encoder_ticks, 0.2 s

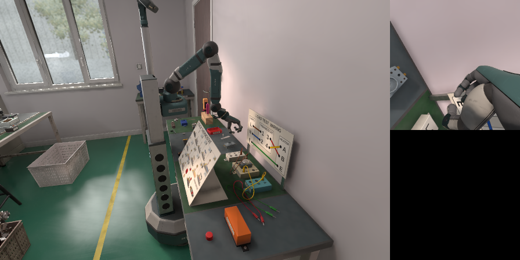R joints 32 45 136 -48 -38, 433 -247 939, 3 -45 -89, 100 -6 6, 9, tips 17 30 107, 18 64 108, 6 43 75. Torso joints 782. Base. Camera -170 -1275 1491, 26 88 -40, 95 -30 -4
2416,2558,3591,1504,1621,9,17,30,107,18,64,108,6,43,75,782,0,0,2048

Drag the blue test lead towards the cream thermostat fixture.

2320,2560,3623,1486,1662,9,17,30,107,17,63,108,6,43,75,782,0,0,2048
